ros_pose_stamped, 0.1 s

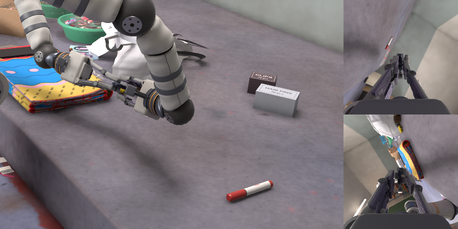R 524 -128 134, 2 99 -17, -46 -14 -88, 32. L 516 -72 132, 39 -92 -6, 46 14 88, 10. Camera -227 -1253 682, 57 71 -41, 80 -59 10
right_pose: {position: {x: 0.5236, y: -0.1282, z: 0.1335}, orientation: {x: -0.740, y: 0.188, z: 0.146, w: 0.629}}
right_gripper: {position: 0.0320}
left_pose: {position: {x: 0.5158, y: -0.0725, z: 0.1325}, orientation: {x: 0.656, y: 0.313, z: -0.034, w: 0.686}}
left_gripper: {position: 0.0102}

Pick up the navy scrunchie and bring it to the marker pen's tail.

right_pose: {position: {x: 0.5235, y: -0.1318, z: 0.1347}, orientation: {x: -0.740, y: 0.188, z: 0.146, w: 0.629}}
left_pose: {position: {x: 0.5155, y: -0.0724, z: 0.1321}, orientation: {x: 0.656, y: 0.313, z: -0.033, w: 0.686}}
left_gripper: {position: 0.0072}
